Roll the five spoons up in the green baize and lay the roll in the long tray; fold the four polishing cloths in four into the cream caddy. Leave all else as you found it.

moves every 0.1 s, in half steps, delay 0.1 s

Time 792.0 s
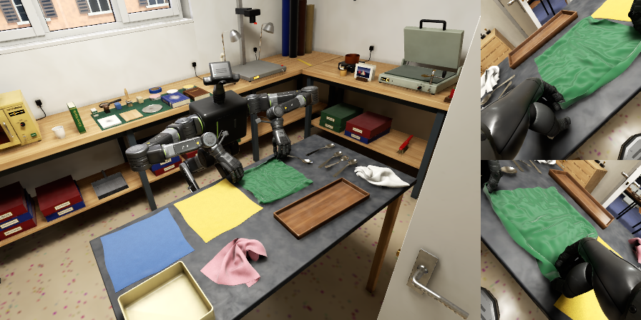C533 R481698528507599512583500444021t515529624i521564625m504565625r488565621l472566610e383652508 L535698567487599495464499593020t515471625i521436625m504435625r487435621l472433609e590650647

R497490503497500501500 L500490504
R495486502 L500484504501502498500
R493480502497500503500 L503480508501502496500
R490472498497500503500 L507474511502502494500
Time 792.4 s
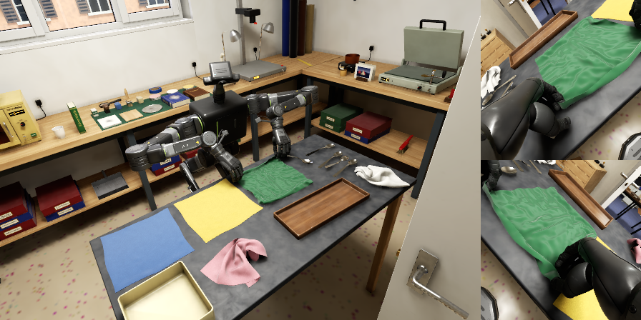C533 R481697528507599511583500444021t515529624i521564625m504565625r488565621l472566610e383651508 L535697567488599496464499593020t515471625i521436625m504435625r487435621l472433609e590649647

R487462495495500502500 L514466514502502494500
R482454491492500503500 L524460515503504493500
R480446486492500505500 L537452514503506493500
R478438479492500505500 L548446514504508491500
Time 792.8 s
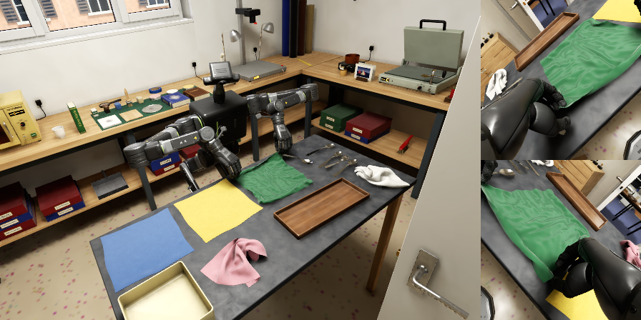C533 R478691527505600507583500444021t515529624i521564625m504565625r488565621l472566610e381649509 L538691570492600498465499594020t515471625i521436625m504435625r487435621l472433609e590647650

R479438475492500505500 L551446513504508491500e494482545
R481442476493500506500 L547450511504506491500
R484454481494500504500 L537458510501506492500
R488468487 L525472507
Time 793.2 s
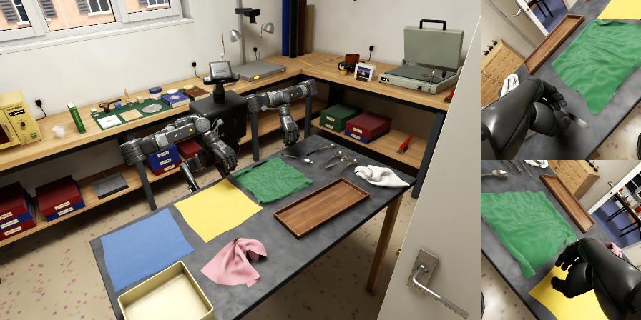C533 R474678521501600502583500444021t515529624i521564625m504565625r488565621l472566610e378644511 L549680572498600500470499596020t515471625i521436625m504435625r487435621l472433609e589643660

R494482493497500501500 L515482506501502498500
L506492502
R500496500
hold
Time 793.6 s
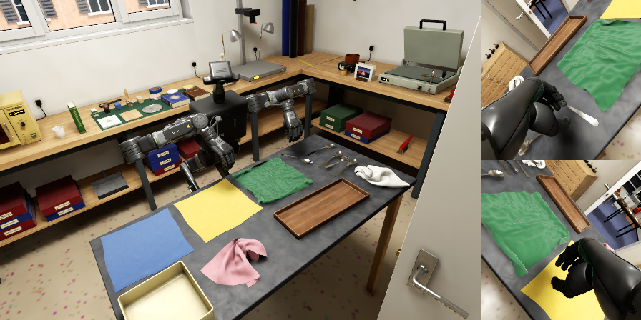C533 R473675520500600500583500444021t515529624i521564625m504565625r488565621l472566610e378644511 L551677573500600501472499596020t515471625i521436625m504435625r487435621l472433609e588643661

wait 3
Lt500501500i500498501
Lt500510502i501488503m500494502r500505498l500501500
Lt500524502i501477503m500480503r501518485l503512495
Lt500535499i502466499m502468501r503527463l506524480
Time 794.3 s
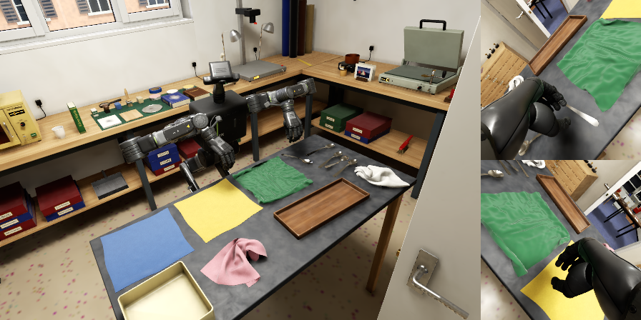C533 R473675520500600500583500444021t515529624i521564625m504565625r488565621l472566610e378644511 L551677573500600501472499596024t515472625i521432627m504434626r487436621l472433609e588643661

Lt500533497i502472497m502465499r503519452l507526463
Li501481496m502476497l502516460
Ll501505474
Li500497499r500498494l500499487
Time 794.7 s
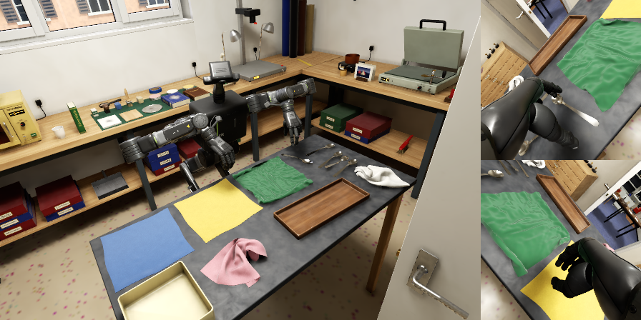C533 R473675520500600500583500444021t515529624i521564625m504565625r488565621l472566610e378644511 L551677573500600501472499596096t515510624i524397625m506397627r490461573l478462574e588643661

Lr500499496l501499494
L503498503t500490501i500506501m500506500
L513500505t500484501i500512501m500511500
L531502508500498500500t500484501i500512501m500512500
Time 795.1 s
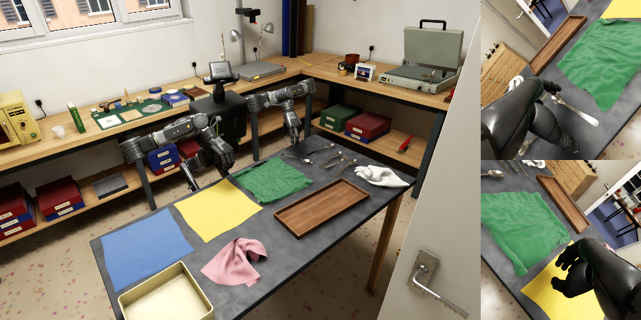C533 R473675520500600500583500444021t515529624i521564625m504565625r488565621l472566610e378644511 L552677573500600501472499596095t515507624i523398625m506397625r490460567l479461560e588644662

L551504513500494500500t500487500i500511500m500512500
L569504515500492500500t500487500i500511500m500512500
L583506518500492500500t500485500i500511500m500512500
L590508521500492500500t500486500i500511500m500512500
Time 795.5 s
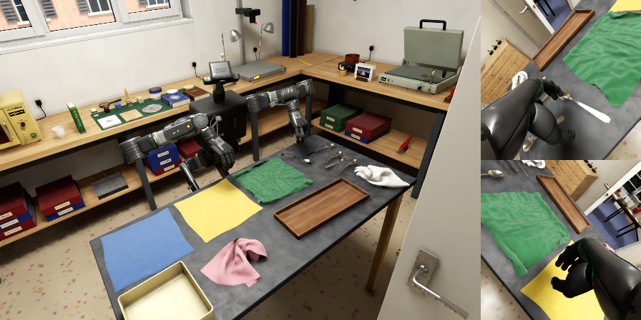C533 R473675520500600500583500444021t515529624i521564625m504565625r488565621l472566610e378644511 L561678574500600501469499595066t515492624i523411626m506410625r490460566l479461560e587646667

L594508523499490497500t500489500i500511500m500512500
L595506521499490497500t500491500i500512500m500512500
L593508520501490498500t500493500i500513500m500512500
L591508519500492500500t500499500i500503500m500502500r500500499
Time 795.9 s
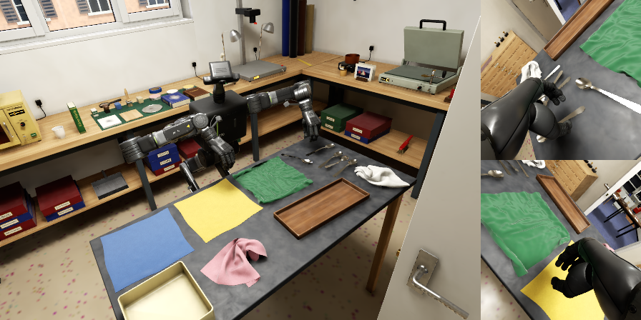C533 R473675520500600500583500444021t515529624i521564625m504565625r488565621l472566610e378644511 L579680578500600501463499593036t515477624i523426626m506425625r490460566l479461560e585651676

L588510521500492500500t501487497i500507498m500507498r500500498l500500498
L578510519500492500500t500498500i500503500m500504500r499500500l499500500
L565514516501494498500t501491498i500508499m500506499r500500499l500500499
R497498501 L548518514499496497500t500504502i500499501m500499501r500500501l500500501
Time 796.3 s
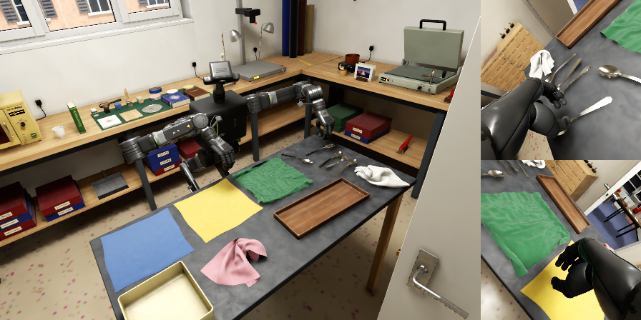C533 R473675520500600500583500444021t515529624i521564625m504565625r488565621l472566610e378644511 L597682582499600501458499591018t515468623i523434625m506434624r490460565l479461559e584653680

L533522510t500503501i500499500m500500501
L522526508
L519526507m500501500
L519526507t500501500
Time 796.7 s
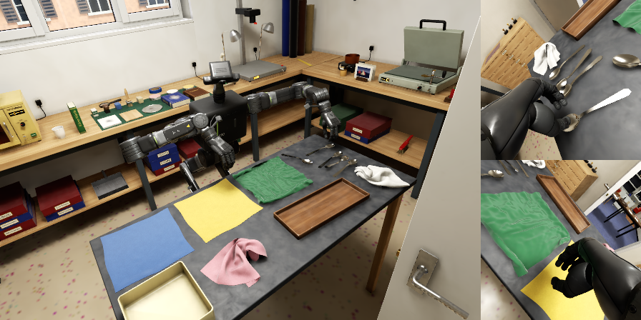C533 R473675520500600500583500444021t515529624i521564625m504565625r488565621l472566610e378644511 L605687584500600500457500590021t515471624i523435625m506434626r490460566l479461559e583654682

L517522506500500500500
L513516505
L507510505
L501504503
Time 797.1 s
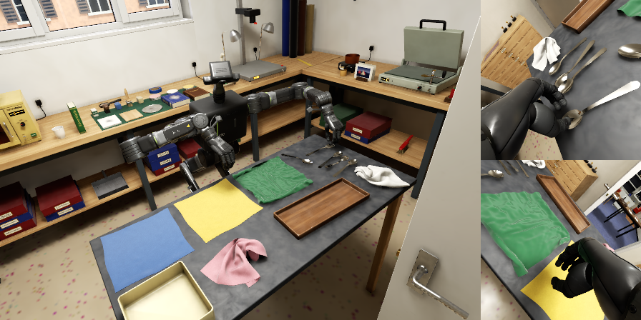C533 R473675520500600500583500444021t515529624i521564625m504565625r488565621l472566610e378644511 L608692585500600501457499590022t515472624i523435625m506435625r490460566l479461559e583655683

hold
L498498499
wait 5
L498498499
hold
hold
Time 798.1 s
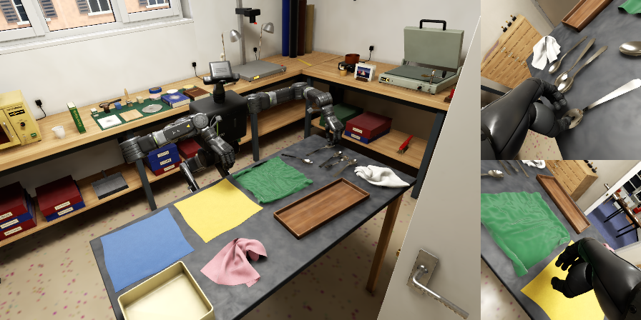C533 R473675520500600500583500444021t515529624i521564625m504565625r488565621l472566610e378644511 L609693585500600501457499590022t515472624i523435625m506435625r490460566l479461559e583655683

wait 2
L497500501
L497502501
L497504501
L497506501
L497510501
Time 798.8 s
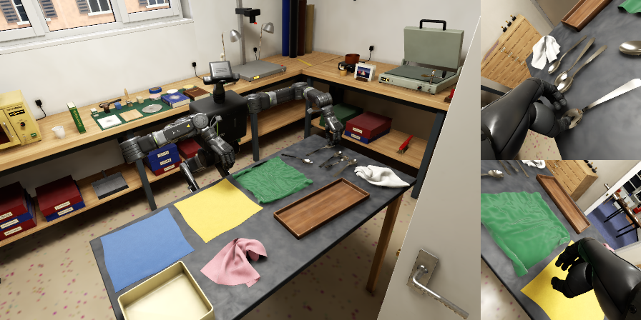C533 R473675520500600500583500444021t515529624i521564625m504565625r488565621l472566610e378644511 L609694585500600501457499590022t515472624i523435625m506435625r490460566l479461559e583655683

L497512501
L497510501
L498510499
L498510499
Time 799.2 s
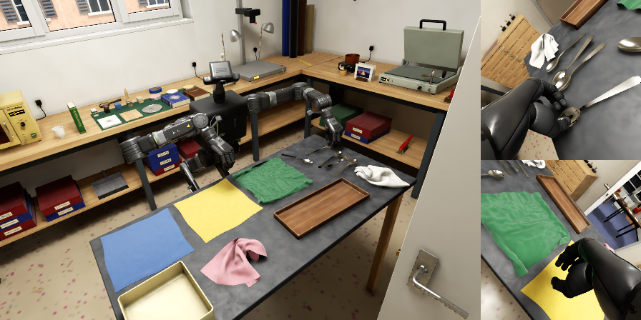C533 R473675520500600500583500444021t515529624i521564625m504565625r488565621l472566610e378644511 L608696585500600501457499590022t515472624i523435625m506435625r490460566l479461559e582656683

L497510501
L497508501
L499506502
L497504501
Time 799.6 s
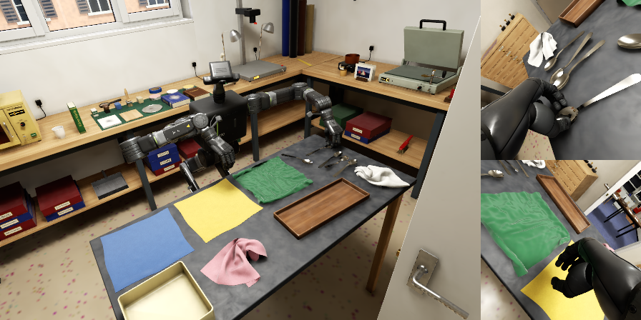C533 R473675520500600500583500444021t515529624i521564625m504565625r488565621l472566610e378644511 L608699585500600501457499590022t515472624i523435625m506435625r490460566l479461559e582656683

L497502501
L498500499
hold
hold
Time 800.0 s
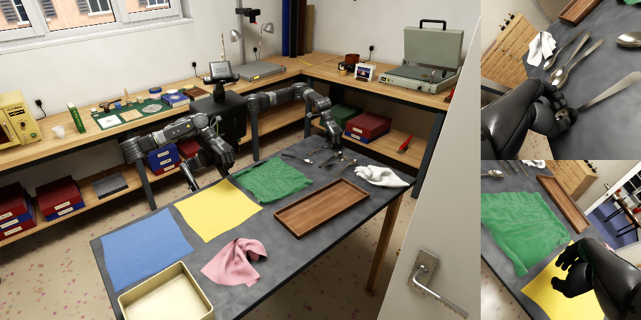C533 R473675520500600500583500444021t515529624i521564625m504565625r488565621l472566610e378644511 L608699585500600501457499590022t515472624i523435625m506435625r490460566l479461559e582656683

hold
Lt500496500i500504500m500504500
Lt500495500i500505500m500505500
Lt500495500
Lt500495500i500505500m500505500
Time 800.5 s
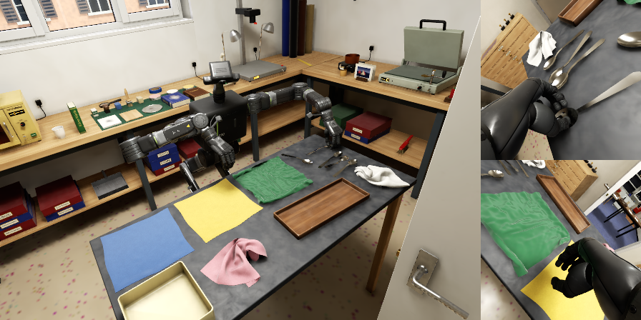C533 R473675520500600500583500444021t515529624i521564625m504565625r488565621l472566610e378644511 L608699585500600501457499590015t515468624i523438625m506439625r490460566l479461559e582656683

Lt500496500i500505500m500505500
Lt500496500i500505500m500505500
Lt500495500i500505500m500505500
Lt500495500i500505500m500505500
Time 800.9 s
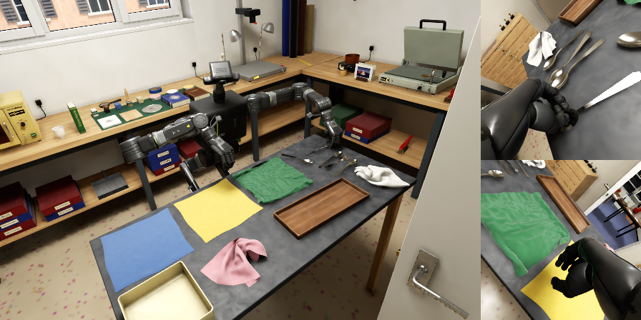C533 R473675520500600500583500444021t515529624i521564625m504565625r488565621l472566610e378644511 L608699585500600501457499590006t515464624i524443625m506443625r490460566l479461559e582656683

Lt500495500i500505500m500500499
Lt501493498i499503499m500503498
Lt502484493i498507496m499508495r500500497l500500498
Lt503475488i497511494m499513493l501500497
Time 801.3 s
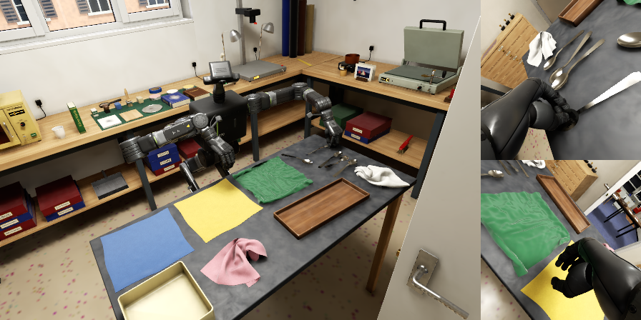C533 R473675520500600500583500444021t515529624i521564625m504565625r488565621l472566610e378644511 L608699585500600501457499590001t515462625i524446626m506445625r490460566l479461559e582656683

Lm499512494r500500497
Lt503478490r500500497l501499497
Lt503480491r500500497
Lt503478490i498511495l500500498
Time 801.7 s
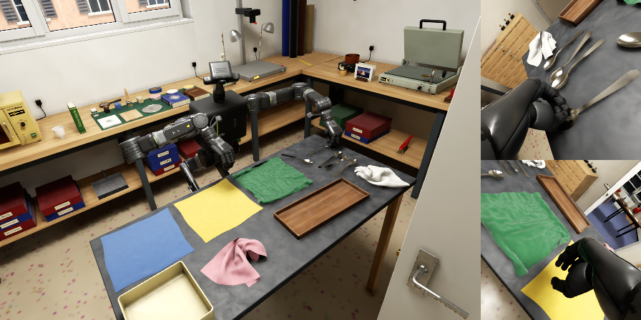C533 R473675520500600500583500444021t515529624i521564625m504565625r488565621l472566610e378644511 L608699585500600501457499590000t515459623i523447625m506446625r490460563l479461556e582656683

Lr500500497l500500498
Ll500500498
Lr500499497l500499498
hold
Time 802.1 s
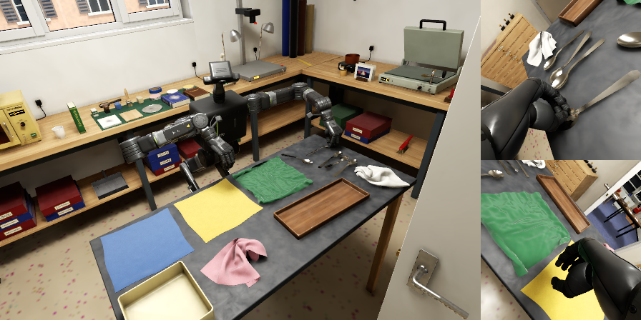C533 R473675520500600500583500444021t515529624i521564625m504565625r488565621l472566610e378644511 L608699585500600501457499590000t515459623i524447625m506447625r491459558l479460553e582656683

hold
Lr499499499l500499499
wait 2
L498496499r500499499l500499499
L498492499
L496484499t503481492i497510496m500510495r500499499
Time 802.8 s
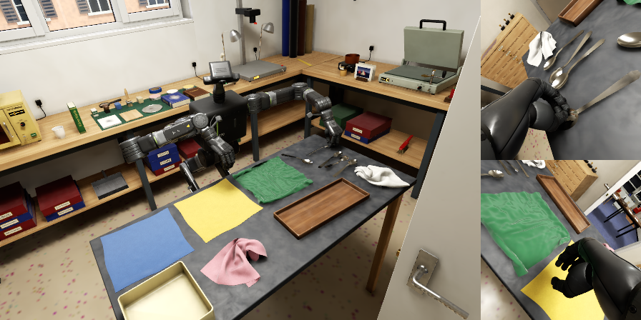C533 R473675520500600500583500444021t515529624i521564625m504565625r488565621l472566610e378644511 L608699585500600501457499590000t515459623i524448625m506447624r490458556l478458551e582656683

L494476498t502485494i497507497m500507497r500499499
L490468492
L482462485
L473458470500498500500e512484475
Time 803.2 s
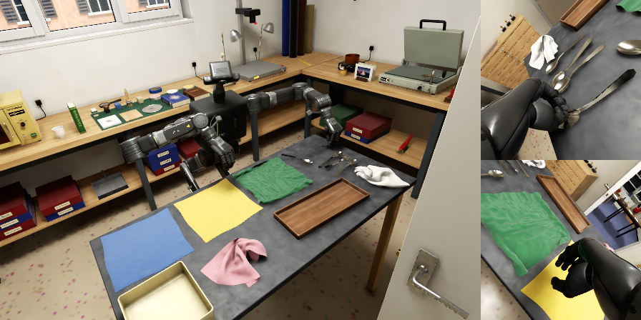C533 R473675520500600500583500444021t515529624i521564625m504565625r488565621l472566610e378644511 L607694584500600501457499590000t515459624i523448625m506448624r490457556l478458551e583656683

L462456458e517482461
L451460447500496500500e519478449
L445466441e520478441
L441470435500496500500
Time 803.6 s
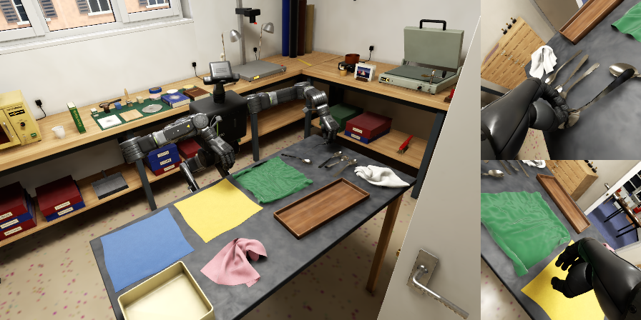C533 R473675520500600500583500444021t515529624i521564625m504565625r488565621l472566610e378644511 L599687575500600501455499589000t515459624i523448625m506448624r490457556l478458551e585653676

L437480436500496500500
L435488435500496500500
L435494435
L434498432500496500500
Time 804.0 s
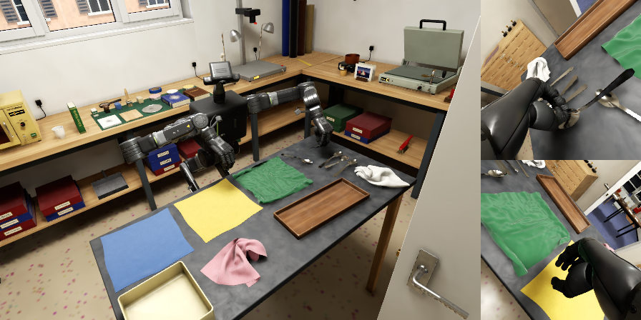C533 R473675520500600500583500444021t515529624i521564625m504565625r488565621l472566610e378644511 L587684562500600501453499588000t515459624i523448625m506448624r490457556l478458551e589648663

L432500432e505480419
L433498434498496499500e499478416
Re497494503 L433496434498496499500e495480412
L433496434e491484411
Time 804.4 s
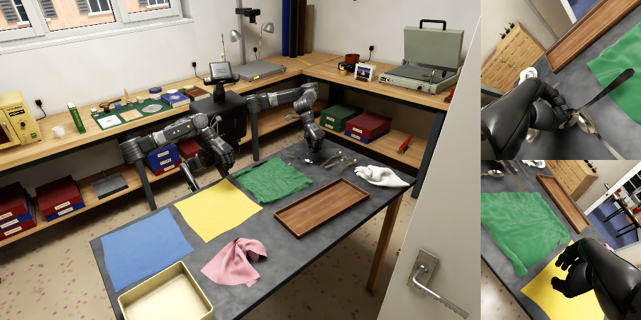C533 R473675520500600500583500444021t515529624i521564625m504565625r488565621l472566610e378644511 L574684549500600501451499587000t515459624i523448625m506448624r490457556l478458551e590645646

L433498434500496500500e485482409
L435500435500496500500
L435498435500496500500
L439502441
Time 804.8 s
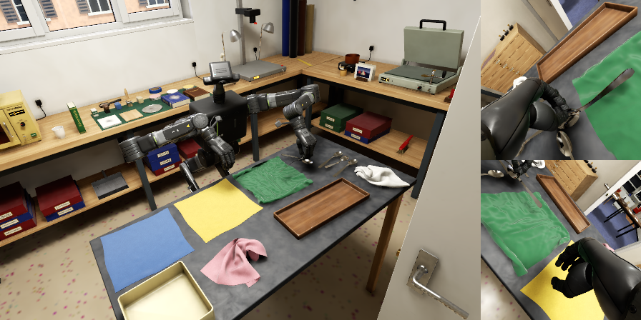C533 R473675520500600500583500444021t515529624i521564625m504565625r488565621l472566610e378643512 L560684534500600501448499585000t515459624i523448625m506448624r490457556l478458551e586641624

L447506448498498499500
L456510458498498499500
L461514466e479498454
L466516472t501484493m499505498
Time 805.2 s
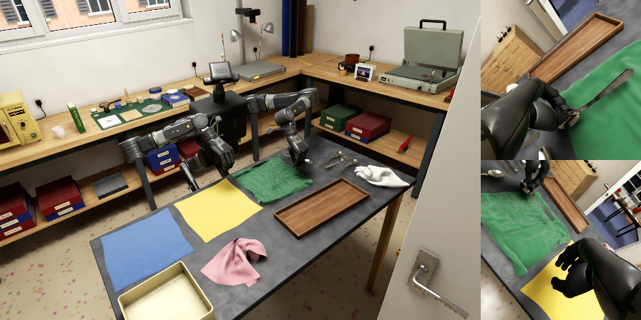C533 R473675520500600500583500444021t515529624i521564625m504565625r488565621l472566610e378643512 L550686525500600501447499585000t515459624i523448625m506448624r490457556l478458551e581641612

L469518474
L472518477
L477516481
L483510487
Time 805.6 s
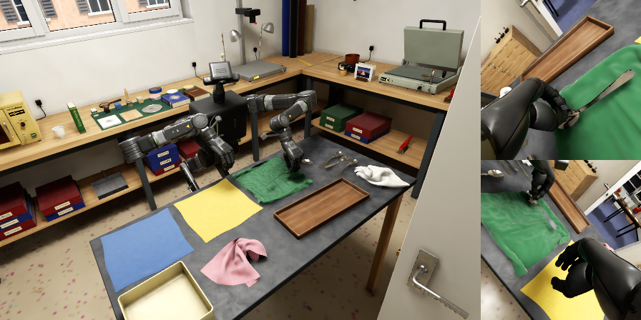C533 R473675520500600500583500444021t515529624i521564625m504565625r488565621l472566610e378643512 L545690520500600501447499585000t515459624i523448624m506448624r490457556l478458551e578642607

L489504494
L494500498
hold
hold
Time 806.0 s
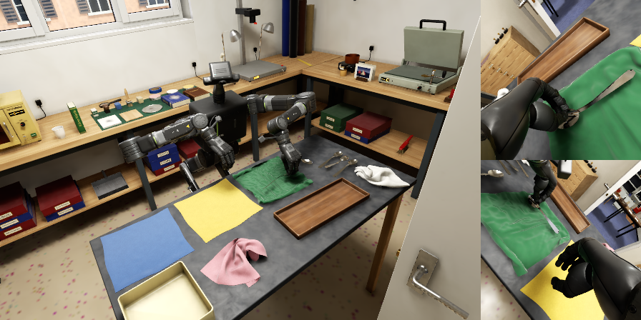C533 R473675520500600500583500444021t515529624i521564625m504565625r488565621l472566610e378643512 L543691518500600501447500585000t515459623i523448624m506448624r490457556l478458551e577643604

hold
hold
hold
L502498505
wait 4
L501498503501500503500
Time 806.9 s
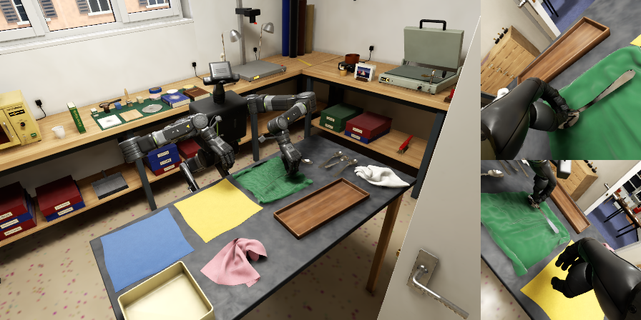C533 R473675520500600500583500444021t515529624i521564625m504565625r488565621l472566610e378643512 L543691518500600501447500585000t515459623i523448624m506448624r490457556l478458551e577643604

L502500501503500503500
L502504501507502505500
L501508498511502506500
L501510498512502507500
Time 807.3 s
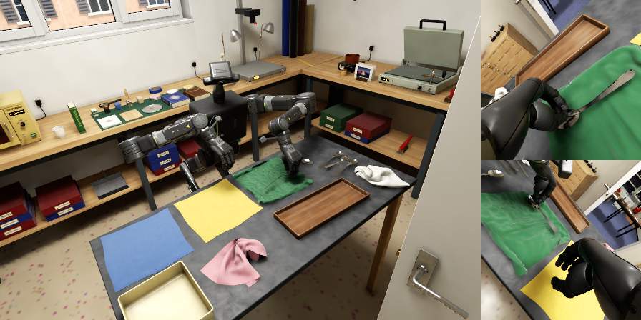C533 R473675520500600500583500444021t515529624i521564625m504565625r488565621l472566610e378643512 L543692518497600505448494585000t515459623i523448624m506448624r490457556l478458551e576643603

L503510497512502507500
L503510499512504509500
L503510499512504509500t500484494i499507498m500505498
L503510499512502507500
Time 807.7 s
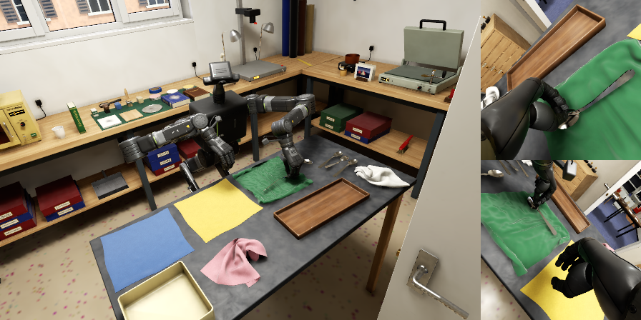C533 R473675520500600500583500444021t515529624i521564625m504565625r488565621l472566610e378643512 L543695518492599514450484585000t514459623i523448625m506448624r490457556l478458551e575645601

L503508497512502507500
L501508498510502508500
L503508499509502505500e493498491
L502506501507502505500e495500492
